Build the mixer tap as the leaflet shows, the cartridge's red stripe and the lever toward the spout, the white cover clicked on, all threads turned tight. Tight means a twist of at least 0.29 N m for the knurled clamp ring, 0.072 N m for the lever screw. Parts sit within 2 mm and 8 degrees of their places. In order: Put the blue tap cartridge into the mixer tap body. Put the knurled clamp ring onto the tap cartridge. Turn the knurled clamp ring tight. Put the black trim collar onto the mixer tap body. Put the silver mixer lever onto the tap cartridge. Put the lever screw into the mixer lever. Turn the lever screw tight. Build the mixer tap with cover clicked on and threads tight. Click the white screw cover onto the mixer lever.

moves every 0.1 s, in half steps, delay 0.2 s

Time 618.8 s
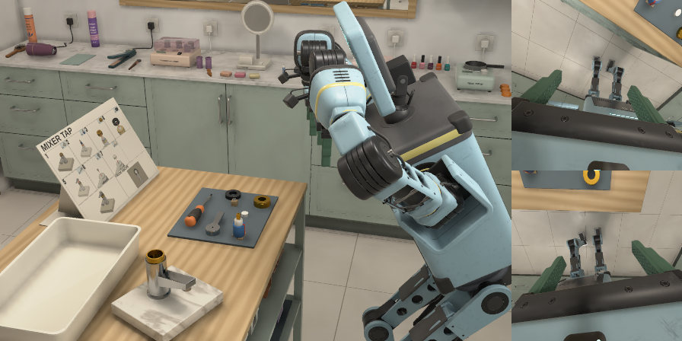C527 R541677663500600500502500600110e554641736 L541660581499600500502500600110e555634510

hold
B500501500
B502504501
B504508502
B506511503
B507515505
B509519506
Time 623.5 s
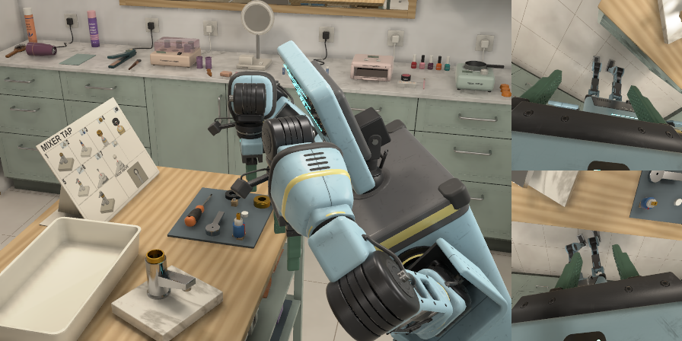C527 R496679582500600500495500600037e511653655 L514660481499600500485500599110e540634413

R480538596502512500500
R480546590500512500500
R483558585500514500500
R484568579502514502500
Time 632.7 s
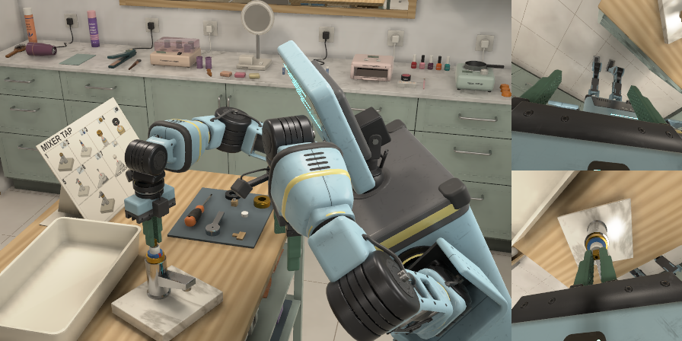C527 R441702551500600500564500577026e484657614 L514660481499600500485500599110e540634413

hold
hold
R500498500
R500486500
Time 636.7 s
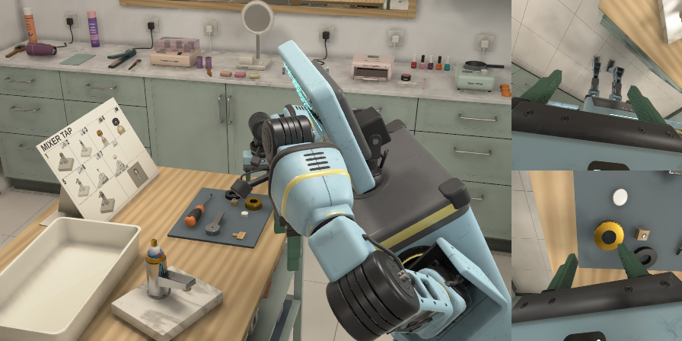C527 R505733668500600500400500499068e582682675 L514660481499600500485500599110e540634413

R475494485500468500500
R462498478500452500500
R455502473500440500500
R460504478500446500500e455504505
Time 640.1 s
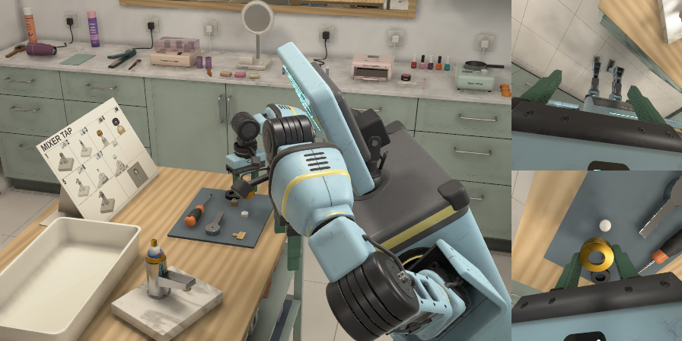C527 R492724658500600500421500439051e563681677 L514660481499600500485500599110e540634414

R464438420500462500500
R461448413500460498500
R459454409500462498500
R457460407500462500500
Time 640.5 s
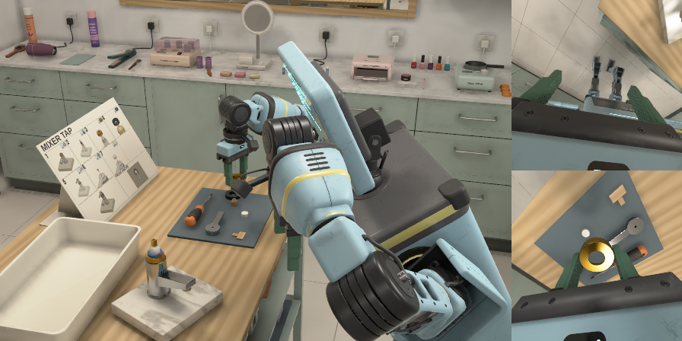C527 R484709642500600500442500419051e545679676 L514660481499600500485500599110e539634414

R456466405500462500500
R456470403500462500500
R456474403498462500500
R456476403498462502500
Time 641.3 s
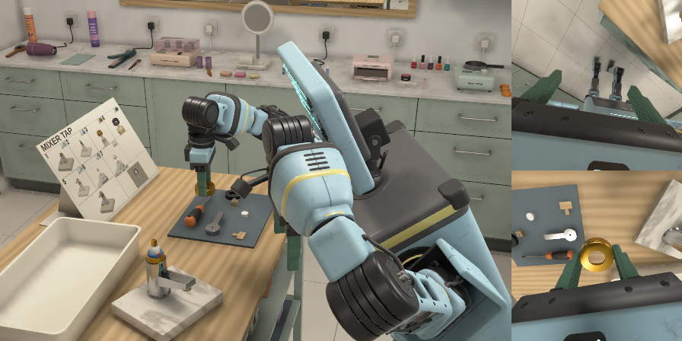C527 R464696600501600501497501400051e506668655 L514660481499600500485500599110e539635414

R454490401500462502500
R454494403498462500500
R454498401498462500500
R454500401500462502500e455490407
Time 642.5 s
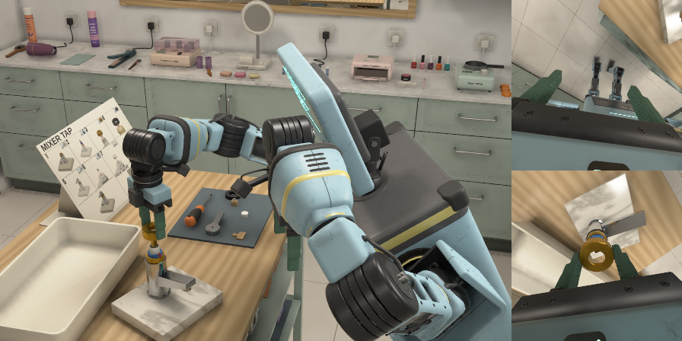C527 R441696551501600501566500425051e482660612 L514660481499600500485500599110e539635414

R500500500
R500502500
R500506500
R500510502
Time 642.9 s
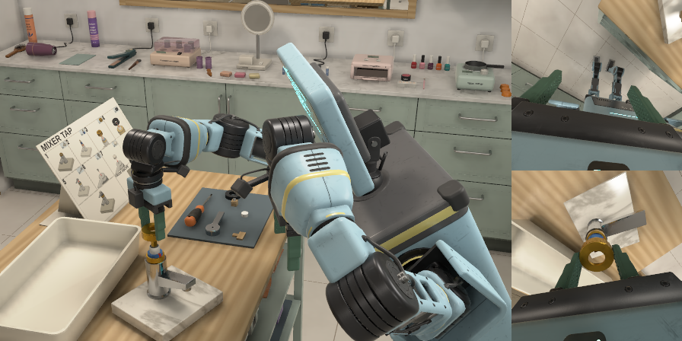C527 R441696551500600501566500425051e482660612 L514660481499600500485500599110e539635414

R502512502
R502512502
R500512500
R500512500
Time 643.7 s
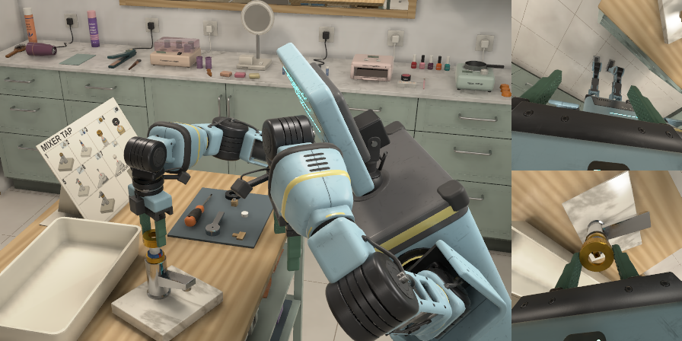C527 R441701551500600501566500425051e482663613 L514660481499600500485500599110e539635414

R500512500
R500512500
R500512500
R500510500
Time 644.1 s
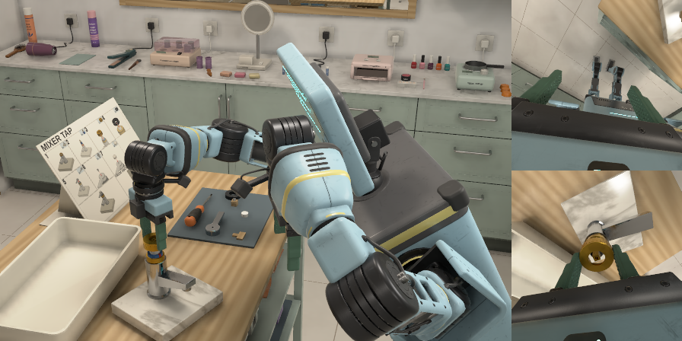C527 R441703551500600501566500425051e482664614 L514660481499600500485500599110e539635414

R500510500
R500510500
R500512500
R500512500
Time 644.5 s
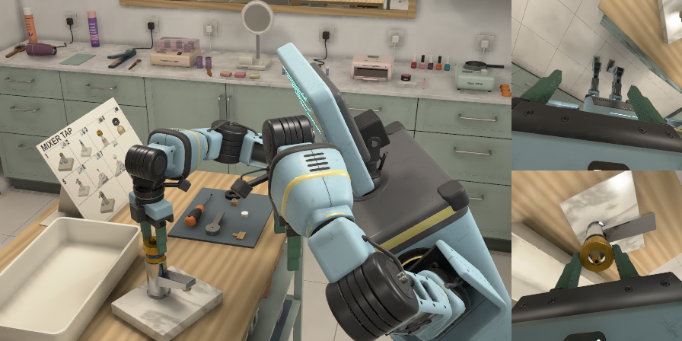C527 R441706551500600501566500425051e482666614 L514660481499600500485500599110e539635414

R500510500
R500510500
R500512500
R500512500
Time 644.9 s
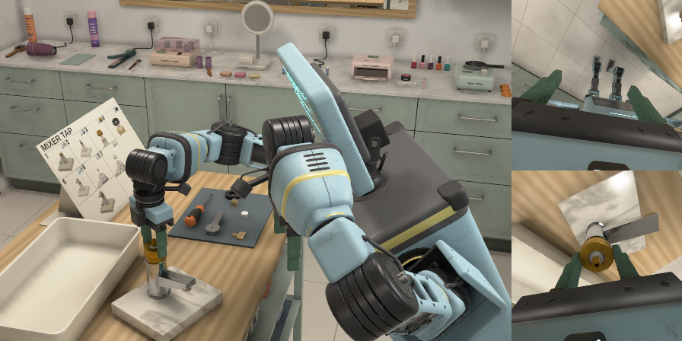C527 R441708551500600500566500425051e482667614 L514660481499600500485500599110e539635414

R500512502
R502510502e500498502
hold
hold
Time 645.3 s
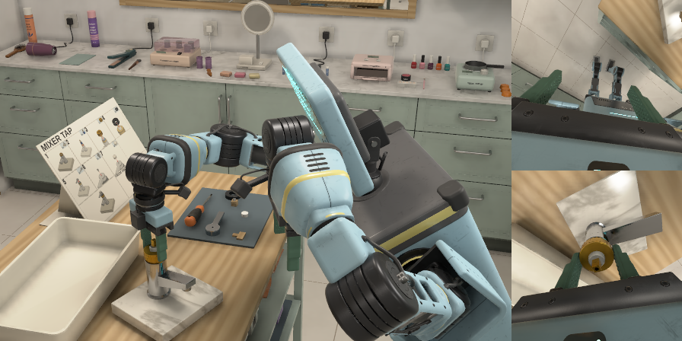C527 R441710551500600500566500425051e481667615 L514660481499600500485500599110e539635414

hold
hold
R502508502502544500500
R502508502502588500500
R502508502500606500500e502494500 Le500500502
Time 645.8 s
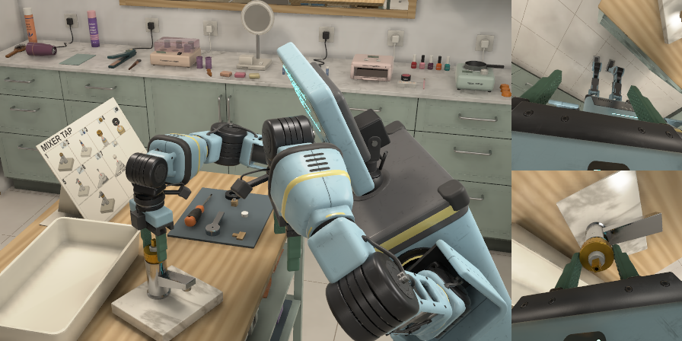C527 R441710551500600500563500422051e482667615 L514660481499600500485500599110e539635414

R502508502500608500500e502490502
R502508502500608498500e502496502
R502508502500608498500e500498500
R502506502500608498500e502496502
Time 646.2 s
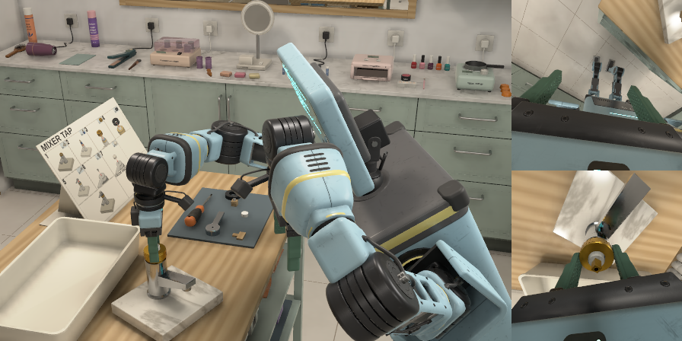C527 R441710551500600500490500400051e482665615 L514660481499600500485500599110e539635414

R502506502500608498500
R502506502500608498500
R502506502500608500500e500492498
R502506502500608500500
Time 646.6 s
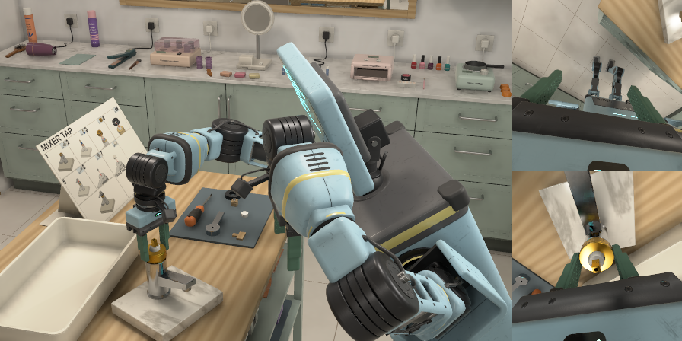C527 R441710551500600501422500438051e482664615 L514660481499600500485500599110e539635414

R502506502500608500500
R502506502500608500500e502490500
R502506502500608500500
R502506500500608500500
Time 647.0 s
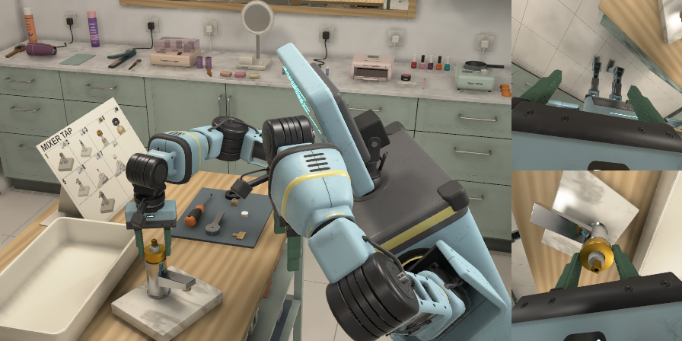C527 R441710551500600501401500512051e483662615 L514660481499600500485500599110e539635414

R502506502500608500500e502492500
R502506502498608500500
R502506502500610500500
R502506502500608500500e502490500
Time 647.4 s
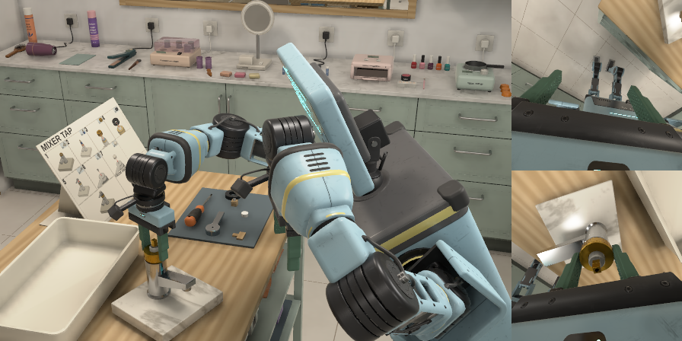C527 R441710551500600501440499580051e483660615 L514660481499600500485500599110e539635414

R502506500500608500500
R502506502500608500500e504486500
R500506502500608500500
R502506502500608500500
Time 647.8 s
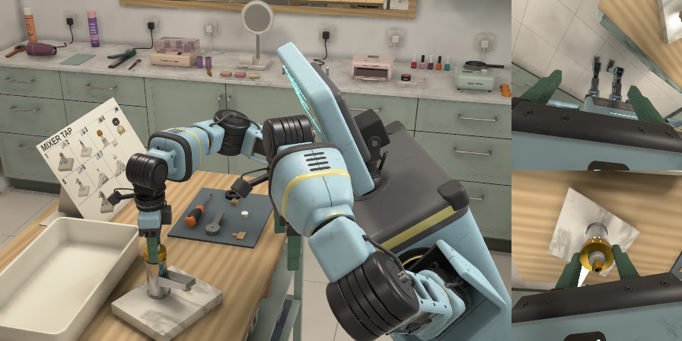C527 R441710551500600501516499599051e484658614 L514660481499600500485500599110e539635414

R500506502500608500500e504490500
R502506500500608500500
R502504500500608500500e506486501
R502504502500608500500
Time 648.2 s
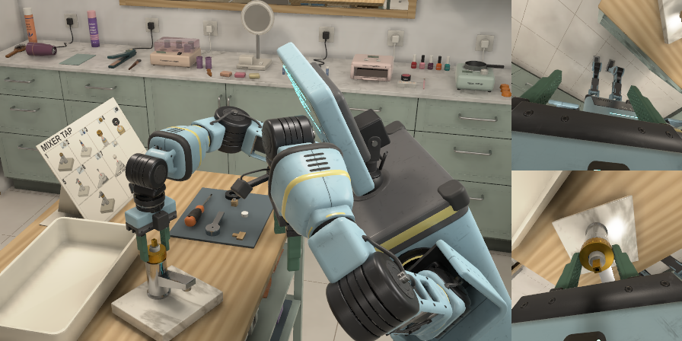C527 R441710551500600501582499558051e484656614 L514660481499600500485500599110e539635414

R502504502500602502500
R500504502500564502500e504490500
R500504500500524500500
hold
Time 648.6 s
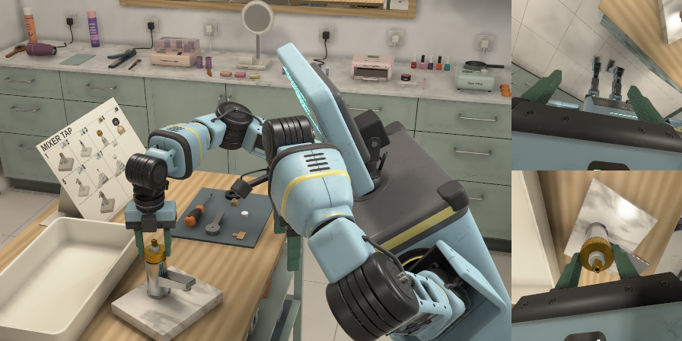C527 R441710551501600501599500487051e485653613 L514660481499600500485500599110e539635414

hold
R500500500
hold
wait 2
R500500500500500500511
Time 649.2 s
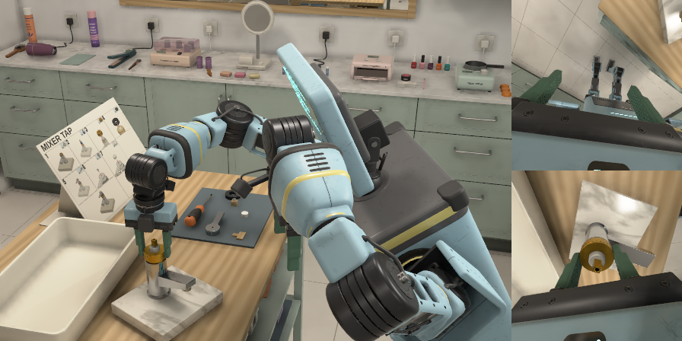C527 R441710551501600501599500483051e485653613 L514660481499600500485500599110e539635414

hold
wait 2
R500500500500498500500
R500502500500464500500
R500504500500422500500
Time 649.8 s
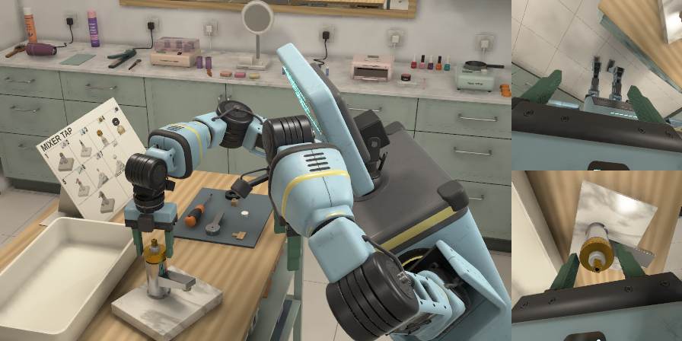C527 R441710551501600501599500483062e485653613 L514660481499600500485500599110e539635414

R502504502500398500500e497512506
R500502500500392500500
R500500500500392500500
R500500500500394500500e498512504
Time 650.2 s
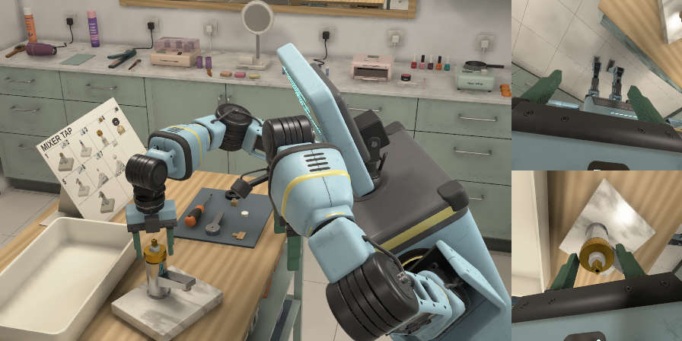C527 R441711551500600501591499540062e484656614 L514660481499600500485500599110e539635414

R500500500500394500500
R500500500500394500500
R500500502500394500500e496508500
R500500500500394500500
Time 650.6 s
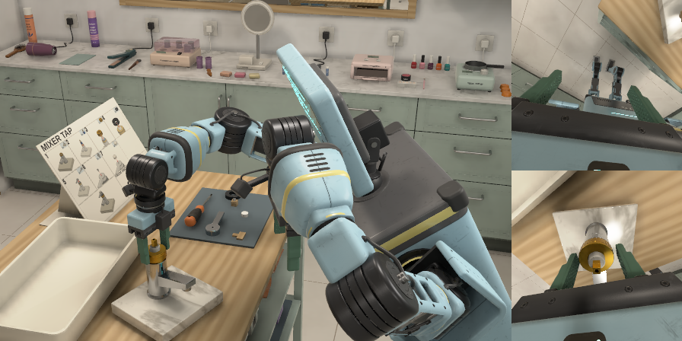C527 R441711551500600501534499594062e483659615 L514660481499600500485500599110e539635414

R500500500500392500500
R500502500500392500500e498510502
R500500500500394500500
R500498500500394500500
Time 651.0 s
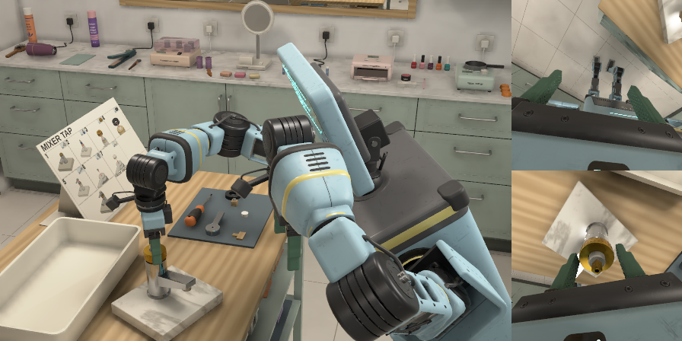C527 R441711551500600501456500590062e483661615 L514660481499600500485500599110e539635414

R500500500502392500500e498506498
R498500500502392500500
R500500500500394500500
R500500500500394500500e500504502
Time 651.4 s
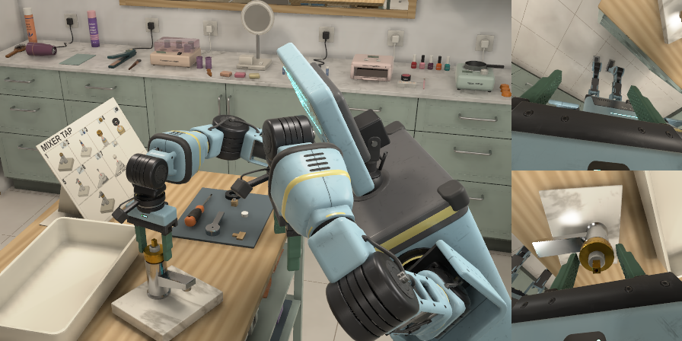C527 R441711551500600501405500531062e482663615 L514660481499600500485500599110e539635414

R500500500500394500500
R500498498500392500500
R500500500500392500500
R500500500500394500500e498504498
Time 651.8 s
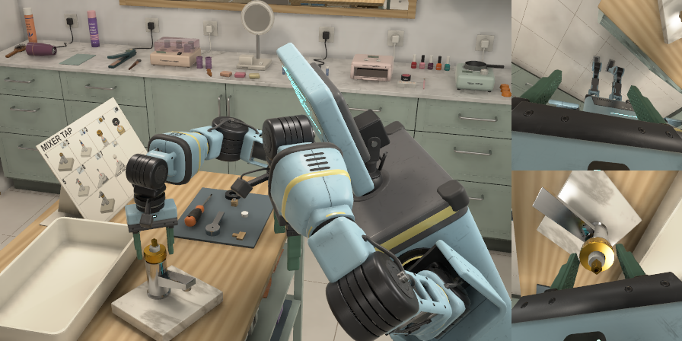C527 R441710551500600501412500453062e482665615 L514660481499600500485500599110e539635414

R500500500500394500500
R500498500500394500500
R500500500500394500500e498504498
R500502500500394500500
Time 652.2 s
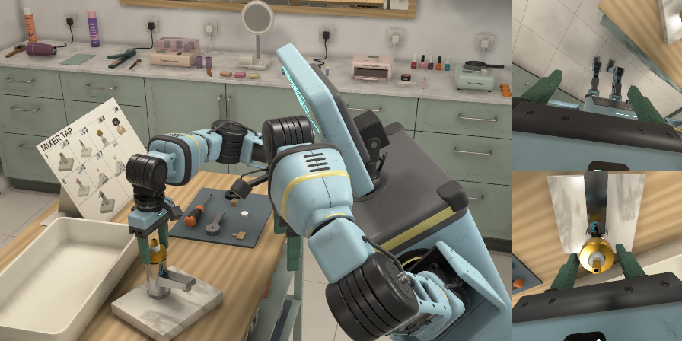C527 R441710551500600501473501404062e482667615 L514660481499600500485500599110e539635414

R500500500500392500500
R500500500500396500500e500504498
R498500500500430500500
R500500500500472500500
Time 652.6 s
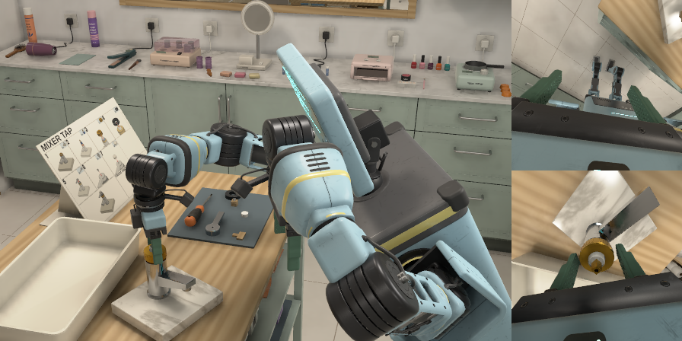C527 R441710551500600501550501414062e481668614 L514660481499600500485500599110e539635414

R500500500500494500500
hold
R500500500500500500460
R500500500500500500460
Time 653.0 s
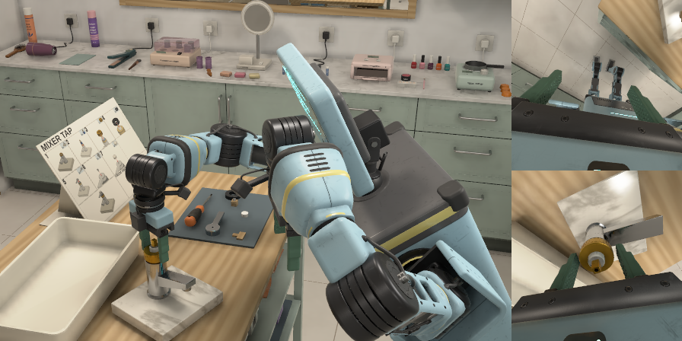C527 R441710551500600501568501427062e481668614 L514660481499600500485500599110e539635414

R500500500500500500460
R500500500500500500490
R500500500500504500490
R500500500500536500490
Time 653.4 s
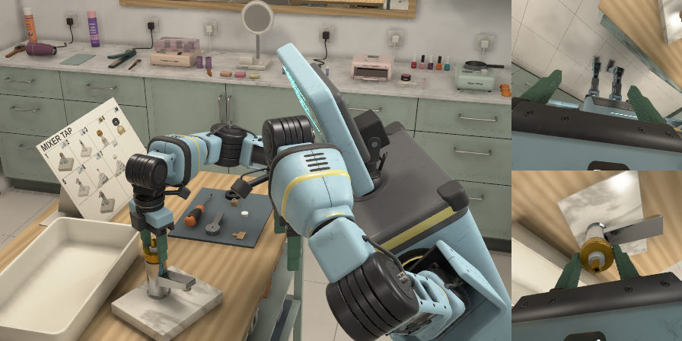C527 R441710551500600501568500427051e481668614 L514660481499600500485500599110e539635414

R500500500500578500500e504494502
R500500500500602500500
R500500500500608500500
R500500500500608500500e502490500
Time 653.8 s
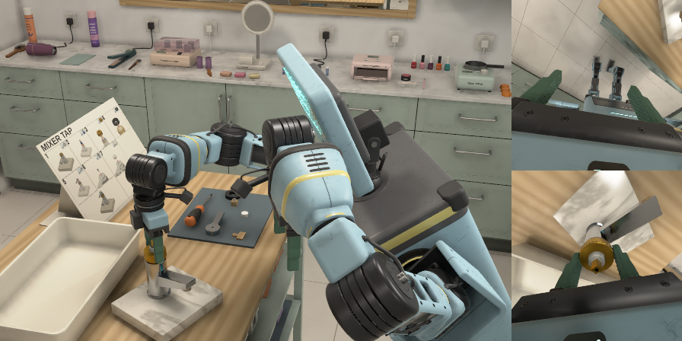C527 R441710551500600501526501403051e482667614 L514660481499600500485500599110e539635414

R500500500500606500500
R500500500500606500500
R500500500500608500500e502490500
R500500500500608500500
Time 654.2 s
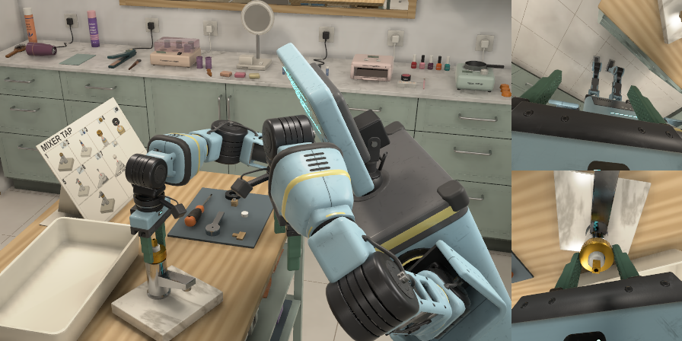C527 R441710551501600501449501414051e482666615 L514660481499600500485500599110e539635414

R500500500500606500500
R500500500500606500500
R500500500500608500500e502492500
R500500500500608500500
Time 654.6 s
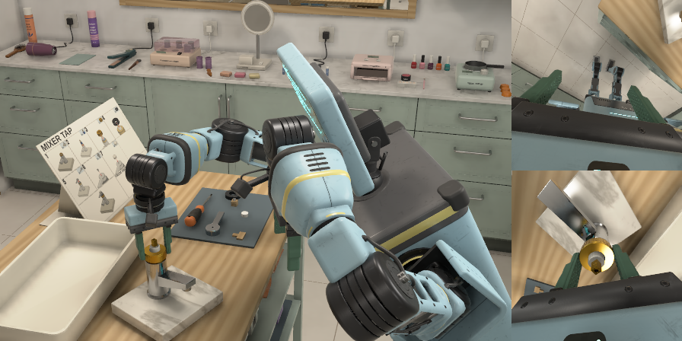C527 R441710551500600500403500478051e482664615 L514660481499600500485500599110e539635414

R500500500500608500500e502486498
R500500500500608500500
R500500500500606500500
R500500500500606500500e502490498
